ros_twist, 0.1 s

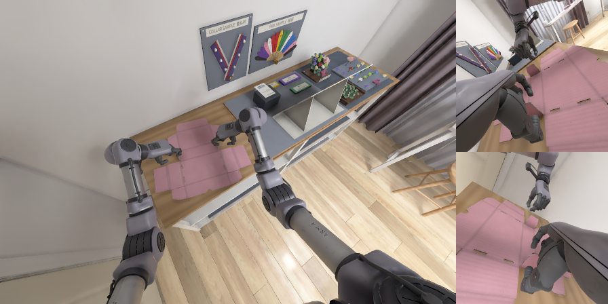R 611 -123 851, 5 18 -98, 27 95 18, 23, tips 16 20 108, 23 73 109, 5 44 75, -11 40 66, -27 38 60. L 611 122 852, 6 -18 -98, -27 94 -19, 24, tips 15 -19 108, 23 -73 110, 5 -43 74, -11 -40 66, -27 -37 60. Base. Camera 222 -21 1490, 46 -15 -87, -32 -95 0

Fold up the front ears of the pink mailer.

right_twist: {linear: {x: -0.190, y: -0.065, z: -0.053}, angular: {x: -0.11, y: -0.03, z: 0.16}}
right_gripper: {position: 0.024}
right_thumb: {thumb_x: 0.000, thumb_y: 0.000, thumb_z: 0.000}
right_index: {index_x: 0.000, index_y: 0.000, index_z: 0.000}
right_middle: {middle_x: 0.000, middle_y: 0.000, middle_z: 0.000}
right_ring: {ring_x: 0.000, ring_y: 0.000, ring_z: 0.000}
right_little: {little_x: 0.000, little_y: 0.000, little_z: 0.000}
left_twist: {linear: {x: -0.202, y: 0.069, z: -0.048}, angular: {x: 0.17, y: 0.09, z: -0.16}}
left_gripper: {position: 0.024}
left_thumb: {thumb_x: 0.000, thumb_y: 0.000, thumb_z: 0.000}
left_index: {index_x: 0.000, index_y: 0.000, index_z: 0.000}
left_middle: {middle_x: 0.000, middle_y: 0.000, middle_z: 0.000}
left_ring: {ring_x: 0.000, ring_y: 0.000, ring_z: 0.000}
left_little: {little_x: 0.000, little_y: 0.000, little_z: 0.000}
cmd_vel: {linear: {x: 0.000, y: 0.000}, angular: {z: 0.00}}
